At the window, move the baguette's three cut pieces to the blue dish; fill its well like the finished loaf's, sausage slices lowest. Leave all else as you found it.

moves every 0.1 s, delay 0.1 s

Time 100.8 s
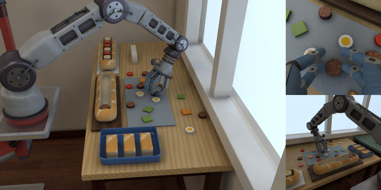C532 R511686553453582467442500581026t518478646i518520646m482524646r482476646e469584539

R500494500
R496490502500502500500
R491486505500504500500
R483482510500506500500
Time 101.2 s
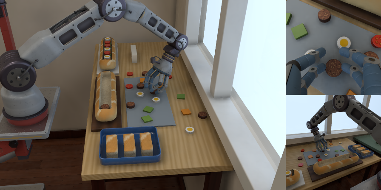C532 R510683553453582468444500583025t518478646i518519646m482524646r482476646e468582539

R476481514499509500500
R470479517500512500500
R466479519500513501500
R464479520500514501500
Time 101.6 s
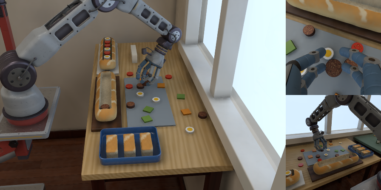C532 R499674560449582475456500590025t518478646i518519646m482524646r482476646e462573539

R464480521500515501500
R465481520500514501500
R466484520500513501500
R470488518500512500500
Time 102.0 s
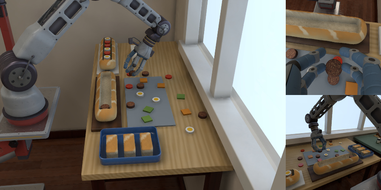C532 R483666569444581485476501597025t518478646i518519646m482524646r482476646e453562539

R475491514501510500500
R482496510501507501500
R488500506500505501500
R495502503500503500500
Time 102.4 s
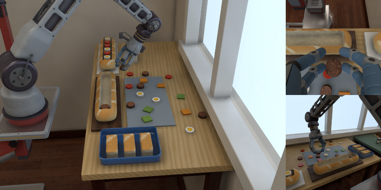C532 R473663575442581493489500599025t518478646i518519646m482524646r482476646e446556538

R498501501
hold
hold
hold
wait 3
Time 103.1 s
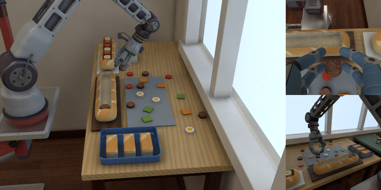C532 R472663576442581494491500600025t518478646i518519646m482524646r482476646e445555538

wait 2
R495499498502500500500
R489498497504500501500
R482498495507500501500
R477500493510500501500
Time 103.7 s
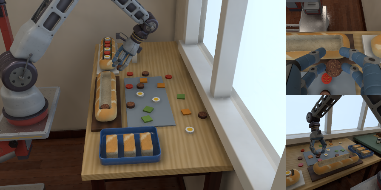C532 R469663575442581498491496599025t518478646i518519646m482524646r482476646e444553537

R469501490512500501500
R465505489513500501500
R471513491511500501500
R482521494508500501500
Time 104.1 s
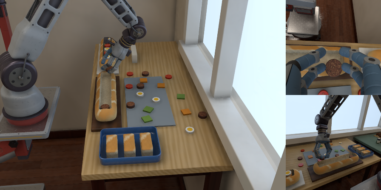C532 R455664571441579513491478597025t518478646i518519646m482524646r482476646e438546531

R491523497
R497520499501500500500
R500514500
R500507500
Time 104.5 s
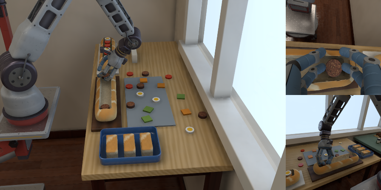C532 R451674570440578517491473596025t518478646i518519646m482524646r482476646e441548531

hold
hold
R500500500
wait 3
Rt500498500i500501501m500497500r500502500
Rt500496500i500505501m500501500r500499500
Rt500494500i500508501m500504500r500496500
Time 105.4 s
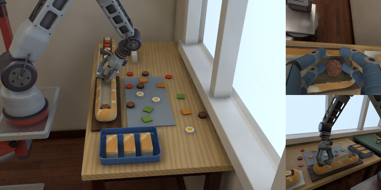C532 R451675570440578517491473596026t518478646i518520646m482524646r482476646e442549532

Rt500495500i500508500m500504500r500496500
Rm500504500r500496500
Rm500502500r500498500
R500497500
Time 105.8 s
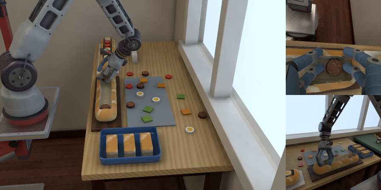C532 R451675570440578517491473596039t518472646i518528646m482528646r482472647e442549532

R500492500
R500485500
R501479500
R511479500498498500500
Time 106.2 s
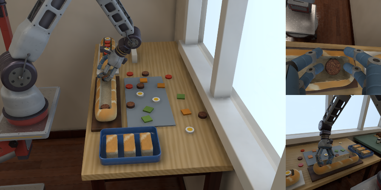C532 R451671570440578517491473596041t518472646i518529646m482529646r482471647e440547531

R525485500495496500500
R537497501493494499500
R542508501492492498500
R545515501492492498500
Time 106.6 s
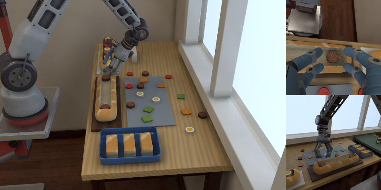C532 R461665570440580509486479597041t518472646i518529646m482529646r482471647e441549531

R545518501492492498500
R542520500492492498500
R539521500493493497500
R533519500494494497500
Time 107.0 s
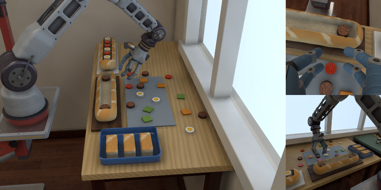C532 R481672570442581491473491596041t518472646i518529646m482529646r482471647e453563538

R526517500495495498500
R517514501497497499500
R510511501498498499500
R505506500
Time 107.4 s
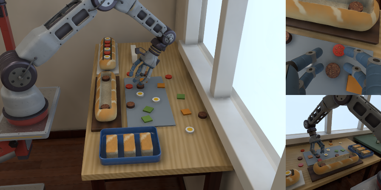C532 R493680569445582481466499594041t518472646i518529646m482529646r482471647e461574543

hold
hold
hold
R500505500t500497500i500503500m500503500r500497500
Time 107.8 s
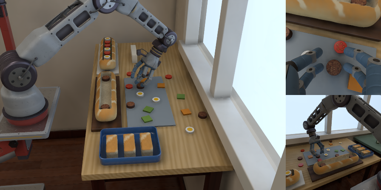C532 R494681569446582480465500594041t518472646i518529646m482529646r482471647e462576543

R500510500
R500511500
R500508500m500501500
hold
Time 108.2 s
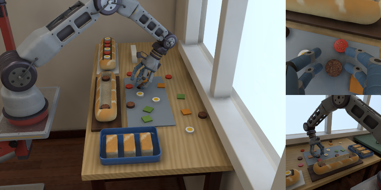C532 R494685569446582480465500594046t518469646i518531646m482531646r482469647e462577544

hold
R500500500
hold
Rt500501500i500499500m500499500r500502500
Rt500504500i500495500m500495500r500505500
Rt500508500i500492500m500492500r500509500
Rt500510500i500489500m500489500r500511500
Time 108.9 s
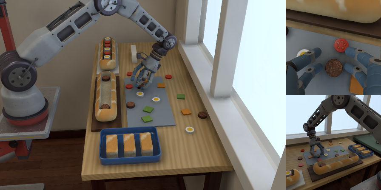C532 R494686569446582480465500594044t518470646i518530646m482530646r482470647e463578544

Rt500501500i500498500m500498500r500503500
Rt500501500i500497499m500497499r500503499
Rt500499500
Rt500503500i500497500m500495499r500505499
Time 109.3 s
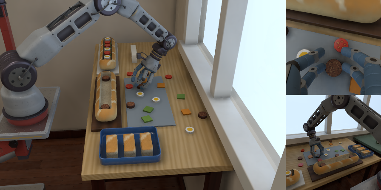C532 R494686569446582480465500594032t518476646i518523646m482525647r482476647e463578544

Ri500498500
hold
hold
R500498500
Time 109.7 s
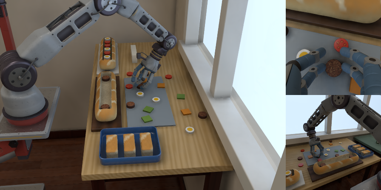C532 R494686569446582480465500594026t518479646i518521646m482524646r482476647e463578544

R500495500
R498490499
R494485498500502499500
R487478495500505500500
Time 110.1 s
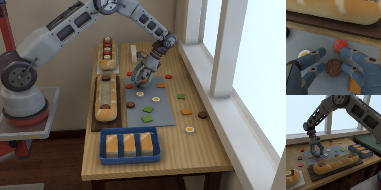C532 R494683569446582480465500594026t518479646i518521646m482524646r482476647e462576544

R480474492500507500500
R476472490500509500500
R472471489500511501500
R474474489500510501500
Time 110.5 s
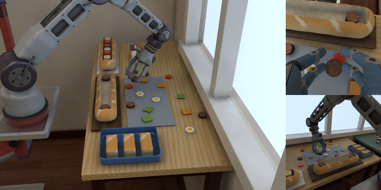C532 R486673566445582486475500597026t518479646i518521646m482524646r482476647e455564539

R477478491500508501500
R482486493500507501500
R487494495500505501500
R493498497500503500500
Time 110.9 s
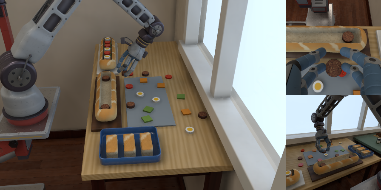C532 R475664563443582493488500599026t518479646i518521646m482524646r482476647e447553532

hold
hold
hold
hold
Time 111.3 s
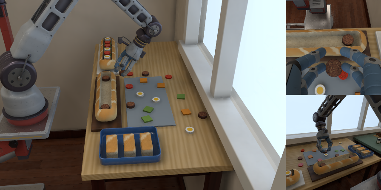C532 R473663562443582495491500600026t518479646i518521646m482524646r482476647e446552531

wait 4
R494500499
R488500499
R481499498
R474501497
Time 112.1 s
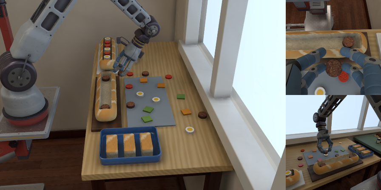C532 R471663562443582495491500600026t518479646i518521646m482524646r482476647e444551531

R466503496500500501500
R463507495
R471515496
R482522498
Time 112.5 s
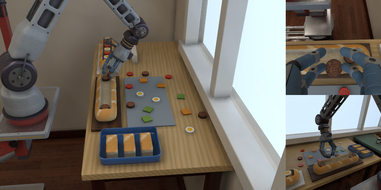C532 R457665560442581495491500600026t518479646i518521646m482524646r482476647e438546530

R493523499
R498519499
R500513500
R500507500
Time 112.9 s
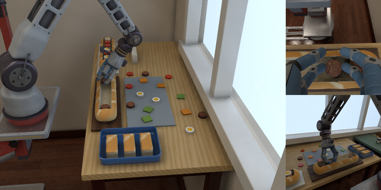C532 R452674559442581495491500600026t518479646i518521646m482524646r482476647e440548533

R500503500
hold
hold
hold
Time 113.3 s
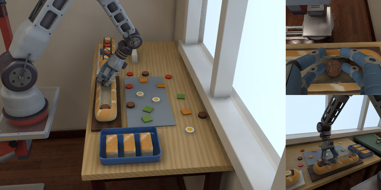C532 R452676559442581495491500600026t518479646i518521646m482524646r482476647e441549533

hold
Rt500498500i500501500m500497499r500503499
Rt500495500i500504500m500501500r500499499
Rt500493500i500507501m500504500r500496500
Ri500507501m500505500r500495500
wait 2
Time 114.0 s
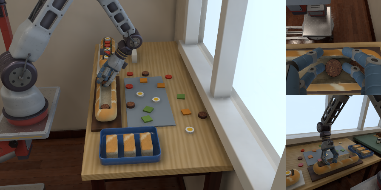C532 R452676559442581495491500600038t518472646i518526647m482527646r482473647e441549533

R500496500m500501500r500499500
R500491500
R500483500
R501477502499499500500
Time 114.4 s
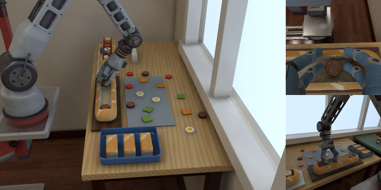C532 R452674559442581495491500600041t518472646i518528647m482529646r482471647e440548533

R509479509500494500500
R519487519500488500500
R525496525500484500500
R527501527500483500500
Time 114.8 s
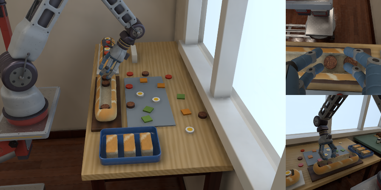C532 R457666563443581489482500598041t518472646i518528647m482529646r482471647e438547534

R528504528500482500500
R528506528500482500500
R528507528500482500500
R528508528500482499500
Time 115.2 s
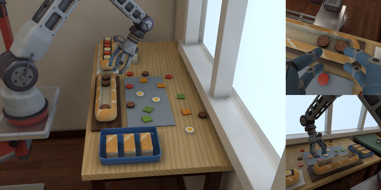C532 R469667575448581474456500590041t518472646i518528647m482529646r482471647e444558545

R528509528500482499500
R528510528500482500500
R528512528500482500500
R528512527500482499500
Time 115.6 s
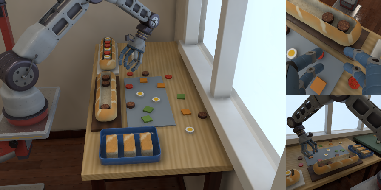C532 R482670586457581461433500574041t518472646i518528647m482529646r482471647e449572557

R528512526501482499500
R527513526501483500500
R523513522500486500500
R518513518500488499500
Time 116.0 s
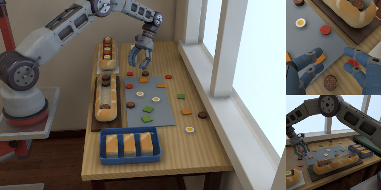C532 R495676598468582452416500554041t518472646i518528647m482529646r482471647e452589567

R513510513500491499500
R508510508500495500500
R504506504500497500500
hold
